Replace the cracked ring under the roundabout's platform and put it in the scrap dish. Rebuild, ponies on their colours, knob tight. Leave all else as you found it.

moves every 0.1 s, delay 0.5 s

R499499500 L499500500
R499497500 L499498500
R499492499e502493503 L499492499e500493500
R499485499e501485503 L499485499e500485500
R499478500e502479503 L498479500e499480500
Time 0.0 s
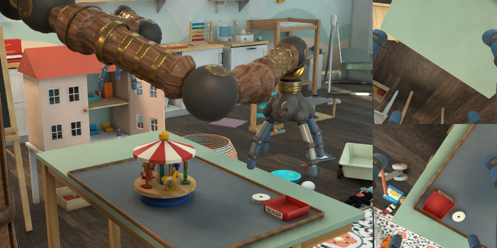C515 R571614589500600500458500591196t500390679i609500679m500609679r391500679e515551501 L439603816500600500542500409196t500610679i610500679m500390679r390500679e469544717

R498474500e503477503 L498475500e500478501
R498474500e503478503 L499475500e500478501
R499476500e502479503 L499476500e500479501
R499479500e502480503 L499479500e500480500
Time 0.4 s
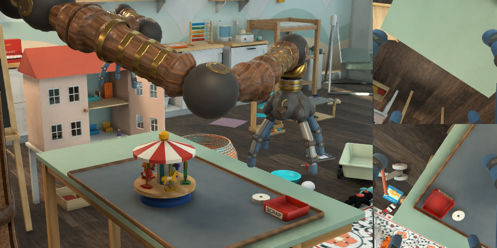C515 R571610589500600500458500591196t500390679i609500679m500609679r391500679e515548501 L439600816500600500542500409196t500610679i610500679m500390679r390500679e469541717

R499481500e502482503 L499481500e500481500
R499482500e502483503 L499482499e500483500
R499482500e502483503 L499482499e499484500
R499482500e501482503 L499482500e499483500
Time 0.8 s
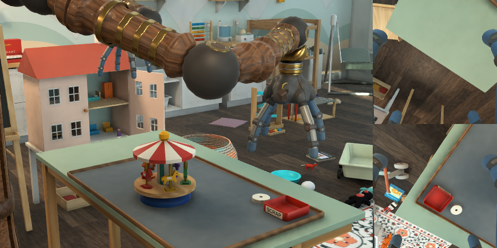C515 R571599589500600500458500591196t500390679i609500679m500609679r391500679e515538501 L439589816500600500542500409196t500610679i610500679m500390679r390500679e469531718

R499481500e501481503 L498481500e499480501
R498479499e502479503 L498479500e500479501
R498480499e502480503 L499481500e500481500
R499485500e501483504 L499486500e499484500
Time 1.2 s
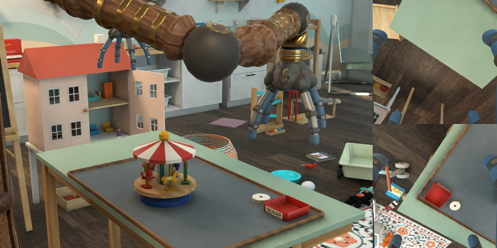C515 R571591589500600500458500591196t500390679i609500679m500609679r391500679e515530501 L439581816500600500542500409196t500610679i610500679m500390679r390500679e469523717

R499493500 Le499491500
R499498500
L499500499
hold
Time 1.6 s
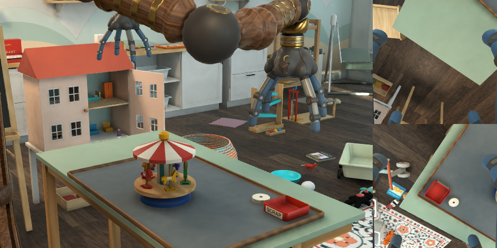C515 R571583589500600500458500591196t500390679i609500679m500609679r391500679e515521501 L439572816500600500542500409196t500610679i610500679m500390679r390500679e469514718

hold
R497499500500501500500t500502500i499500500m500499500r501500500 L499500500501505499500
R495499502500503500500t500507500i493500500m500493500r507500500 L499502500502511499500
R493500504500505500500t500512500i488500500m500488500r512500500 L500504500503520500500
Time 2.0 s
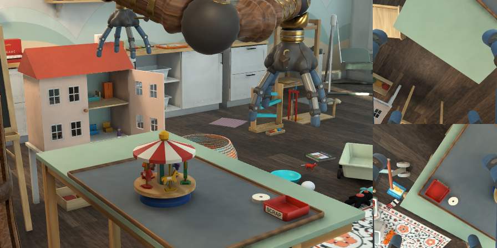C515 R571581589500600500458500591196t500390679i609500679m500609679r391500679e515519501 L439571816500600500542500409196t500610679i610500679m500390679r390500679e469512717

R491501506500507500500t500511500i489500500m500489500r511500500 L502506500504528500500
R487502509500510500500t500508500i489500500m500489500r511500500 L502507500505536500500e498516491
R484503511500512500500t500505500i489500500m500489500r511500500 L502508500505542501500e496518492
R482503512500514500500t500505500i489500500m500489500r511500500 L502508500505546501500e493522494
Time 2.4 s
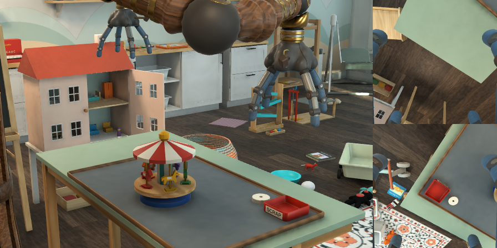C515 R571581590500600500460500592194t500393679i607500679m500607679r393500679e515519501 L439572816501600501535501406196t500610679i610500679m500390679r390500679e469513717

R481504512500516500500t500506500i489500500m500489500r511500500 L501508501504547502500e491523496
R481504513500518500500t500507500i489500500m500489500r511500500 L500506501503548502500e490521499
R482503513500519500500t500508500i489500500m500489500r511500500e500509509 L501506500503548502500e489520501
R481504513500519500500t500508500i489500500m500489500r511500500e504498506 L501506500502549502500e487520503
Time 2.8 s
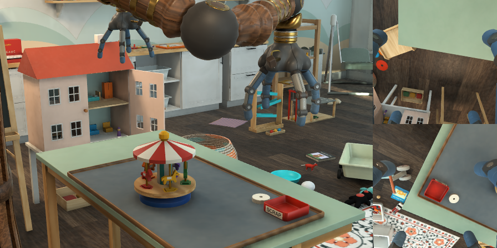C515 R566583593500600500474500596166t500406679i592500679m500592679r408500679e514522503 L441575817502600508482508402196t500610679i610500679m500390679r390500679e468521713

R481504513500520500500t500509500i489500500m500489500r511500500e504498506 L500505500502550502500e485518506
R481504513500521500500t500509500i488500500m500488500r512500500e501507509 L500505500502550502500e485518507
R480504513500521500500t500509500i488500500m500488500r512500500e502506509 L500505500502550502500e484518507
R480504514501521500500t500509500i488500500m500488500r512500500e505498507 L501505500502550502500e483517507
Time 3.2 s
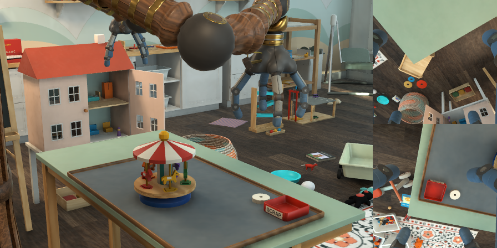C515 R558585599500600500501500600144t500415679i578500679m500578679r422500679e513528505 L442578817506599510420511441196t500610679i610500679m500390679r390500679e463531712

R480504514501522500500t500511500i487500500m500487500r513500500e503502509 L502506500503549501500e483516506
R479504514500523501500t500512500i487500500m500487500r513500500e500513512 L503507500504546501500e484517503
R478504514500523501500t500512500i487500500m500487500r513500500e501510512 L504508500505542502500e485517501
R479505514500523500500t500513500i487500500m500487500r513500500e505500510 L505509500505539503500e486517497
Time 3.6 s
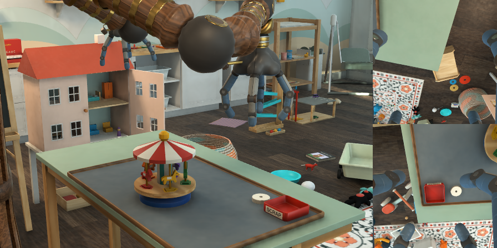C515 R550587605500600500533500595119t500426679i564500679m500564679r436500679e513529507 L443581817508599507401507514196t500610679i610500679m500390679r390500679e456539714

R480505514500523500500t500513499i487500499m500487499r513500499e503503511 L506511499506535504500e487518495
R480504514501522500500t500513499i488500499m500488499r512500499e501510512 L507511499507530504500e489517491
R481504512501520500500t500513500i494500500m500494500r506500500e504502510 L508510498506525503500
R482504511500519500500t500512500i496500500m500496500r504500500e505498509 L506509498505521503500e479521496
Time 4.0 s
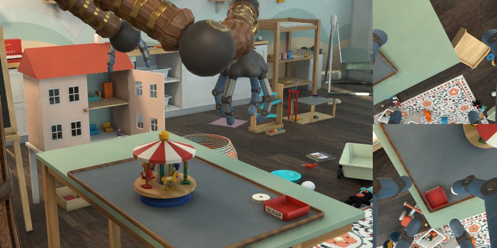C515 R541589611500600500563500578089t500440679i549500679m500549679r451500679e514531511 L444584817509599506435502576196t500610679i610500679m500390679r390500679e449547715

R483503511500519501500t500505500e502505512 L506510498505519503500e462530501
R483503512501519500500t500506497i487500495m500487495r513500495e503503511 L506511497505518503500e454531504
R482503512500518500500t500503500i499500500m500499500r501500500e506498510 L506512495504517502500e454526506
R482504511500518500500t500505499i494500498m500494498r506500498e503504512 L507512493503516501500e457520508
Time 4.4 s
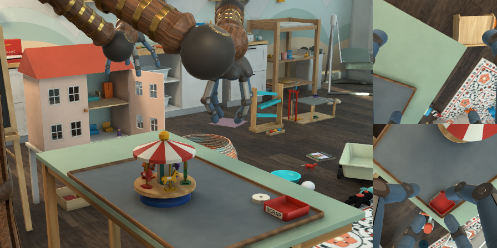C515 R532591617501600500585499552059t500457679i535500679m500535679r465500679e515533515 L448589817507599511478491597196t500610679i610500679m500390679r390500679e443555712

R483504511500519500500t500498501i506500502m500506502r494500502e498512513 L507511493502515501500e459516509
R482504512501520500500t500500501e502505513 L507510491501515500500e462512510
R482504512501520500500e505499512 L506509488500515499500e463509510
R482504511500520500500i502500501m500502501r498500501e501506514 L506508486499514499500e464507510
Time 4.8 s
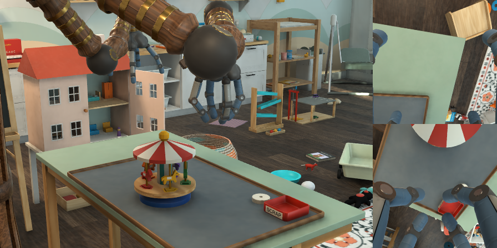C515 R525593623501600500597499525043t500466677i528500677m500528677r472500677e516533519 L451594817504599516508484598196t500610679i610500679m500390679r390500679e425567713

R482504511500520501500e498512515 L505507483499513499500e467505510
R482504512500520501500e503504514 L504506479498514499500e468505508
R481504512500521500500e504501515 L504504475498514499500e468503508
R480504512500521500500e501505516 L503503470497514500500e469502507
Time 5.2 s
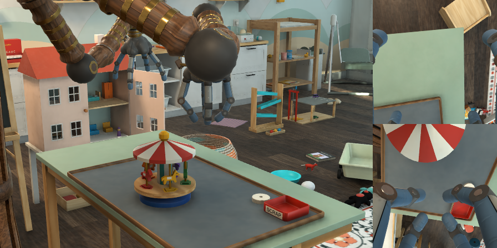C515 R517595628501600500600499495047t500466679i533500678m500533678r467500678e517536524 L455599813506598517531482593196t500610679i610500679m500390679r390500679e408573716

R479504513501522500500e503502517 L501501463496514501500e471501506
R481504513501522500500e502503516 L500499461496514501500e475501504
R485503510500517500500 L499497465496510501500e482501502
R487503507500513500500 L499496470497507501500e483498505
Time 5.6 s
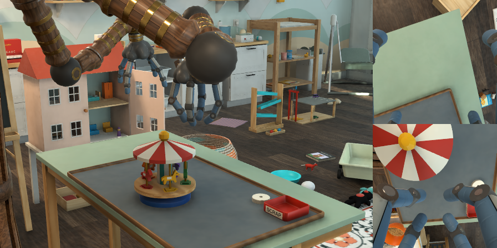C515 R509597634500600500593500464048t500466679i533500679m500533679r467500679e517538531 L458602804509599513551484584196t500610679i610500679m500390679r390500679e393576719

R488502506501512500500 L499496473497506501500e478494513
R488502507501512500500 L497496470496505501500e473490518
R487503508500512500500 L496495465496503501500e471488519
R486503509500513500500 L495494462496502501500e473488518
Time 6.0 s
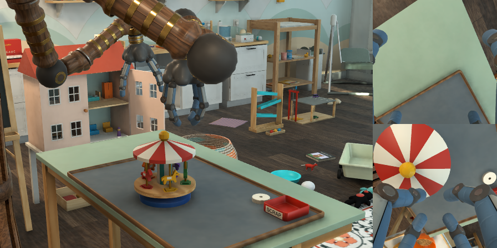C515 R501599640500600500578500437048t500466679i533500679m500533679r467500679e517541538 L459603788509599507567489573196t500610679i610500679m500390679r390500679e382577719

R485503509500513500500 L495494455496500502500e474487518
R485503509500513499500 L494493445496496503500e475485518
R486503508500511499500 L492492439496489503500e478485517
R489503506500509500500 L491492438497483503500e483487515
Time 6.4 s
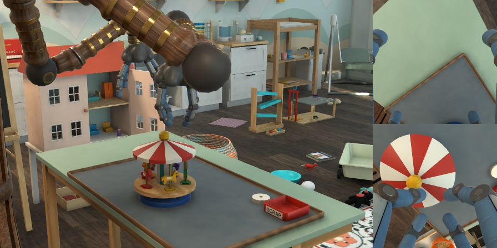C515 R496601643500600500565500424048t500466679i533500679m500533679r467500679e514546542 L458602774508600503573493567196t500610679i610500679m500390679r390500679e371575724

R492502504501507500500 L491492440498478503500e489488514
R495500502501504500500 L491493443498475503500e494489514
R497500501 L492494449499475502500e499490513
L493494457500476502500e502490512
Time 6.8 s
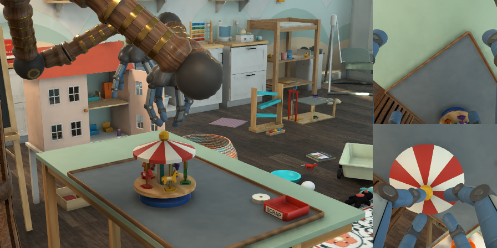C515 R490602648500600500549499413048t500466679i533500679m500533679r467500679e510552548 L456599751504600499569498572196t500610679i610500679m500390679r390500679e359570730

R499499499500500500500 L494495467500480502500e505490512
L496497478500485501500e505490513
L498498487500491500500e504493510
hold
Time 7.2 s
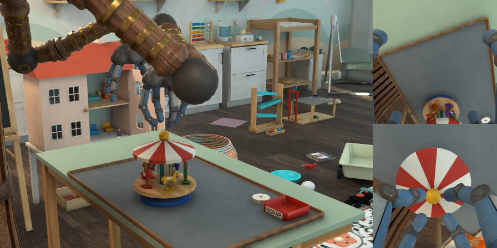C515 R488603650500600500542500409048t500466679i533500679m500533679r467500679e509554550 L453597726502600499540500592196t500610679i610500679m500390679r390500679e355565735

hold
hold
hold
hold
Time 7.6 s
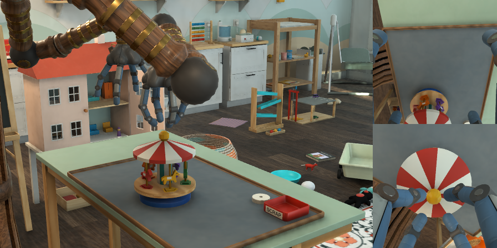C515 R487603650500600500542500409048t500466679i533500679m500533679r467500679e509554550 L451596716500600501518499598196t500610679i610500679m500390679r390500679e356562739

R499499497 L499498498
hold
hold
L499499498
Lt500502499i502500499m500498499r498500499
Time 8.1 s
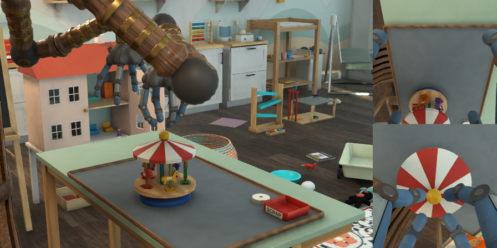C515 R487603650500600500542500409048t500466679i533500679m500533679r467500679e509554550 L451596716500600500518500598196t500610679i610500679m500390679r390500679e356562740

Lt500510494i510500495m500490495r490500495
Lt500519488i520500489m500480489r480500489
Lt500523483i524500485m500476485r476500485
Lt500517487i519500487m500481487r481500487
Lt500510491
Lt500503497
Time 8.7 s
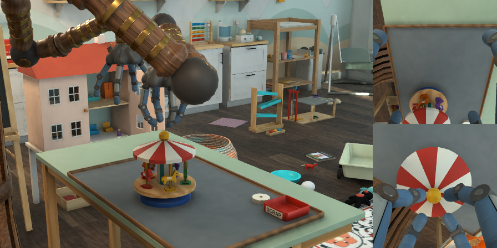C515 R487603649500600500542500409048t500466679i533500679m500533679r467500679e509554550 L451596715500600500518500598196t500611678i611500678m500389678r389500678e356562740

Lt500500499
hold
R500503499
R499508499
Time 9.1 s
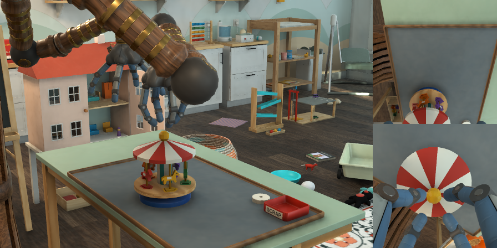C515 R487603649500600500542500409048t500466679i533500679m500533679r467500679e509554550 L451596715500600500518500598196t500636661i635500663m500365663r365500663e356562740

R499516498
R499523498
R498522498e495504496
R498516498t500501500i499500500m500499500r501500500e498502497
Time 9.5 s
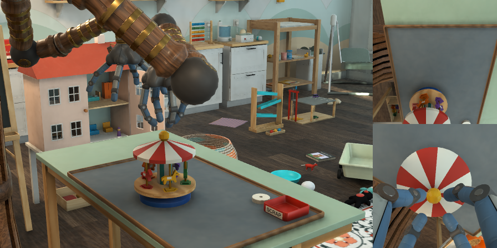C515 R487603649500600500542500409048t500466679i533500679m500533679r467500679e508554550 L451596715500600500518500598196t500637659i637500662m500363662r363500662e356562740

R499509499t500506500i494500500m500494500r506500500
R499503499500501500500t500511500i489500500m500489500r511500500
Rt500504498i493500497m500493497r507500497
Rt500501500i498500500m500498500r502500500
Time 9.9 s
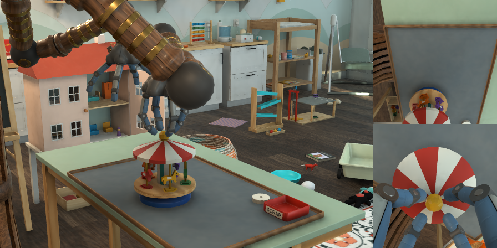C515 R487612649500600500542500409048t500466679i533500679m500533679r467500679e506557548 L451595715500600500518500598196t500637659i637500662m500363662r363500662e356562739

Rt500501500i499500500m500499500r501500500
Rt500507498i492500497m500492497r508500497
Rt500512495i483500492m500483492r517500492
R500500498500499500500t500514493i479500489m500480489r521500489
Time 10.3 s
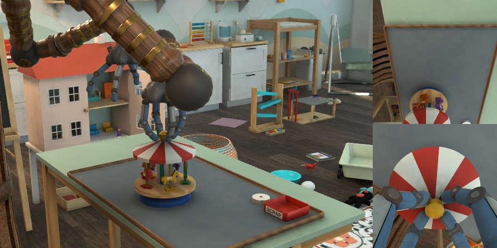C515 R487614649500600500541500409031t500475679i525500679m500525679r475500679e505557548 L451596715500600500518500598196t500637659i637500662m500363662r363500662e356562740

R500499499500484500500r519500490
R500499499500462500500i482500490e524473502
R500499499500449500500
R500499498500446500500e530462506
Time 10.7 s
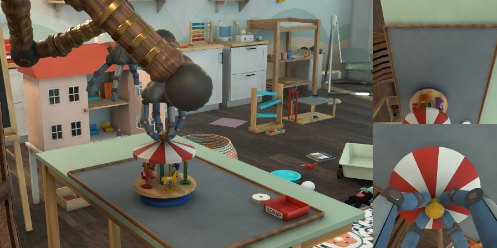C515 R487615649500600500541500409027t500477678i523500678m500523678r477500678e505558548 L451596715500600500518500598196t500637659i637500662m500363662r363500662e356562740

R499499498500446500500
R500499498500446501500e525462509
R500498499500446501500
R500499498500446500500e519464511
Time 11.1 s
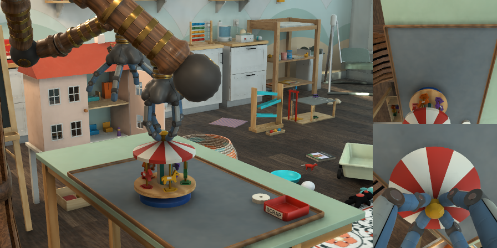C515 R487615649501600500579499439026t500477678i522500677m500522677r477500677e513548549 L451595715500600500518500598196t500637659i637500662m500363662r363500662e356561739

R499499498500447500500
R500499498500448501500e515466513
R500499499500448501500
R500499498500449500500e511468515
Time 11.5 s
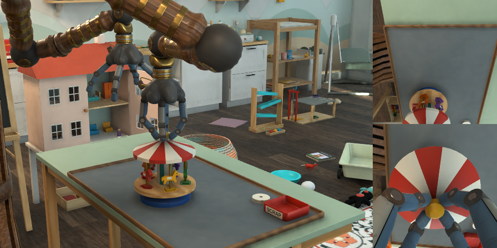C515 R487615649501600500599500517026t500477678i522500677m500522677r478500677e524532553 L451596715500600500518500598196t500637659i637500662m500363662r363500662e356562740

R499498498500449500500
R499499498500449500500
R500499498500449500500e506471516
R500499498500449500500
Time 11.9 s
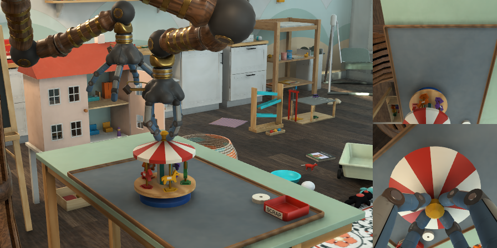C515 R487615649500600500555500583025t500477678i523500677m500522677r478500677e531517559 L451596715500600500518500598196t500637659i637500662m500363662r363500662e356562739

R500499498499449500500e504472518
R500499498499449500500
R500499499500449500500t500512493i482498490e501473519
R500499498500449500500
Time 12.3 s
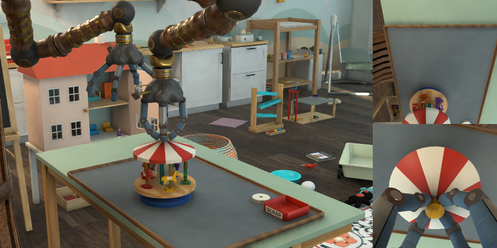C515 R487614649500600500481500598026t500478678i523500677m500522677r478500677e534504565 L451596715500600500518500598196t500637659i637500662m500363662r363500662e356562739

R500499498500449500500
R500498498500449500500e498478517
R500498498500450500500
R500499498500451500500e496477519
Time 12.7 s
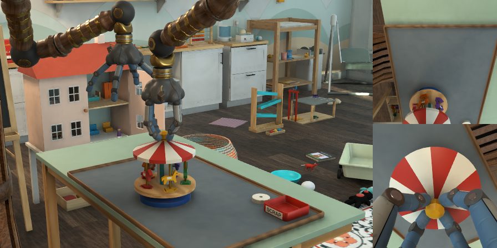C515 R487614649500600500417500556026t500478678i523500677m500522677r478500677e536492573 L451596715500600500518500598196t500637659i637500662m500363662r363500662e356562740

R500499498500451500500
R500499499500451499500
R500498499500451499500e494482518
R500499498500451500500
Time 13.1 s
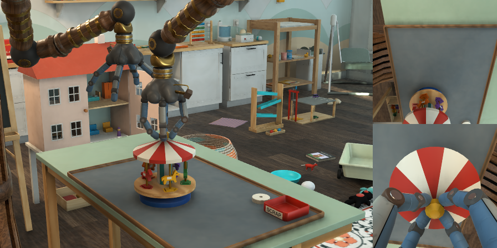C515 R487614649500600500402500481025t500478677i522500677m500522677r478500678e535482580 L451596715500600500518500598196t500637659i637500662m500363662r363500662e356562740

R500499498500451500500e493480518
R500498499500451500500
R500499499500451500500
R500499499500451500500e490484519
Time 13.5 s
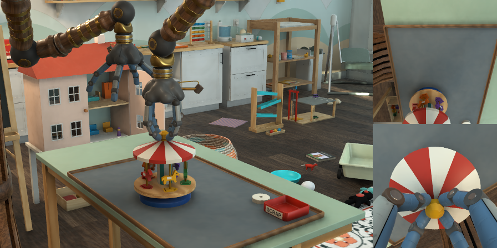C515 R487614649500600500441500419026t500477677i522500677m500522677r477500678e533473588 L451596715500600500518500598196t500637659i637500662m500363662r363500662e356562740

R499499499500451499500i483500491m501483491r518500490
R499498499500463499500t500506497i492500496m500492496r509500496
R500498499500482500500t500499500i499500500m499500500r500500501e500499500
R500499498500494500500i501500500m500501500r499500500
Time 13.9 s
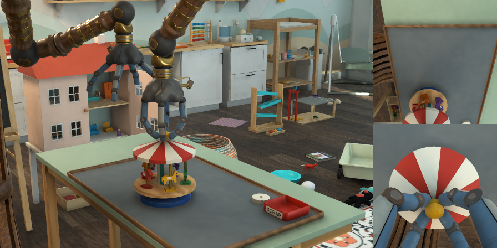C515 R487614649500600500513500401026t500477678i522500677m500522677r477500678e530465596 L451596715500600500518500598196t500637659i637500662m500363662r363500662e356561739

Rt500498500i502499500m500501500r499500500
Ri502500499m501502499r498500499
Rt500497499i503500499m500503499r497501499
Rt500494500i506500501m500507501r493501500
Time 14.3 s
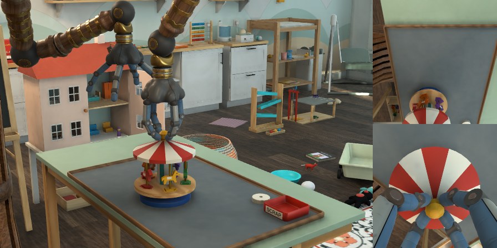C515 R487614649501600500561500421027t500476678i523500678m499523678r476500678e527461601 L451596716500600500518500598196t500637659i637500662m500363662r363500662e356562739

Ri506500502
Rt500496501i505500501m500505501
R499499499500513500500m500503501
R499499499500534500500i502500500
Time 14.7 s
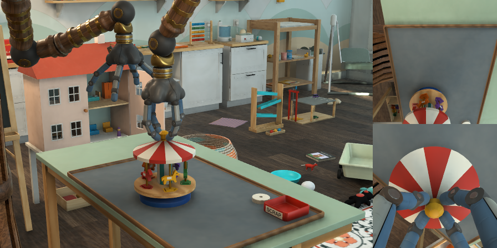C515 R487614649501600500562500422032t500474678i525500677m500525677r474500678e527461600 L451596715500600500518500598196t500637659i637500662m500363662r363500662e356562739

R499500498501546500500
R499500498501549500500e509518482
R499500498500549500500
R500500499500549500500
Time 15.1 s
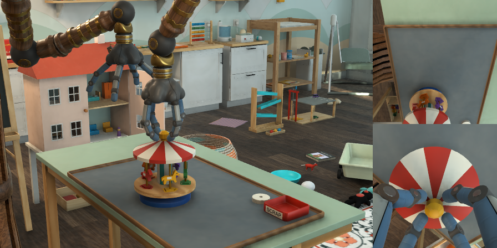C515 R487614649501600500556500417044t500468678i531500678m500531678r468500678e527462600 L451596715500600500518500598196t500637659i637500662m500363662r363500662e356562739

R499500499501549500500e506518484
R499499499501549500500
R499500499500549500500
R499500499500549500500e504522484
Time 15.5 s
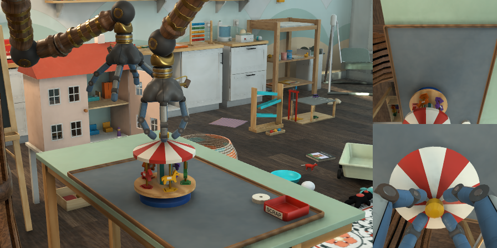C515 R487614649500600500486500401045t500468678i532500679m500532679r468500678e532469592 L451595715500600500518500598196t500637659i637500662m500363662r363500662e356561739

R500500499500549500500
R500499498500549500500e503520483
R499499499501549500500
R499500499501549499500
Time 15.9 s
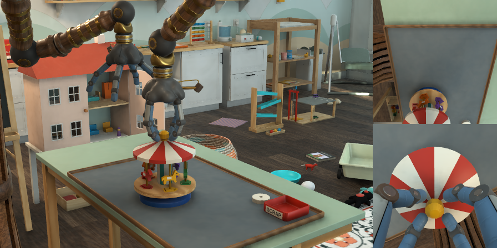C515 R487614649500600500422500438045t500468678i532500679m500532679r468500678e534478584 L451596715500600500518500598196t500637659i637500662m500363662r363500662e356561739

R499500498500549500500e499525486
R499500499500549500500
R499500499500550500500e498524486
R499500499500551500500
